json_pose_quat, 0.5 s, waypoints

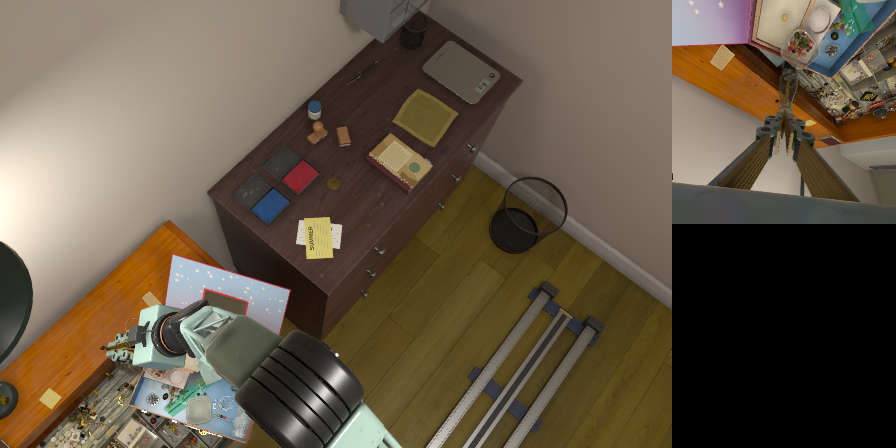R 855 390 186, 38 55 -75, -83 56 0, 6. Base. Camera 401 176 1561, 30 -26 -92, -55 -84 6
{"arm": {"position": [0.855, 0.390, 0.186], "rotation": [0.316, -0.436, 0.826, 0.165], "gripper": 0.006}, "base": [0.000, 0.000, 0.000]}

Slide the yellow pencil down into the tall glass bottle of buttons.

{"arm": {"position": [0.855, 0.390, 0.184], "rotation": [0.316, -0.437, 0.826, 0.163], "gripper": 0.045}}
